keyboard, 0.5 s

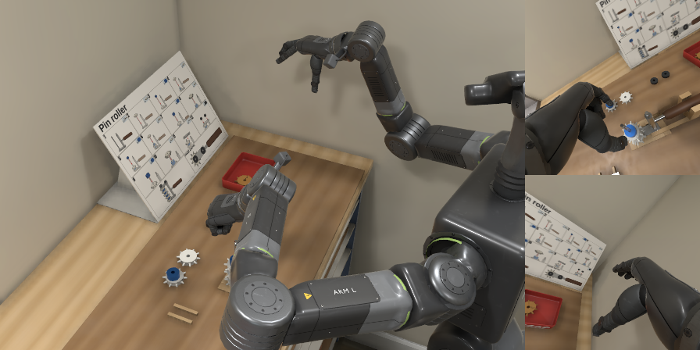R 98 767 1322, -30 92 24, -72 -39 57, 96, tips 15 -12 123, 21 106 124, 4 106 125, -13 107 122, -28 104 102. L -53 915 914, 6 99 14, 92 0 -39, 42, tips 15 -8 124, 15 -85 125, 6 -44 74, -10 -40 66, -21 -39 60. Base. Camera 1100, 1 64 77, 100 -1 0

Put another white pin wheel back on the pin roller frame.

L> a79 f6 w50 x1
